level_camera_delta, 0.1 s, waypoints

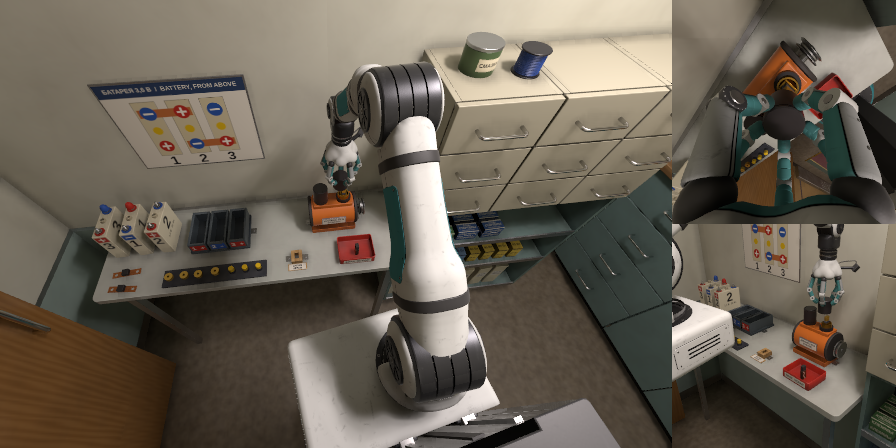R 16 726 694, -1 100 0, -6 0 -100, 46, tips 0 -32 146, 30 -10 146, 18 25 146, -18 25 146, -30 -10 146. Camera 1777, 0 82 57, 100 0 0

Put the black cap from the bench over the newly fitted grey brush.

R512530503500496499486t500508498i489504496m492490496r507491496l511504496
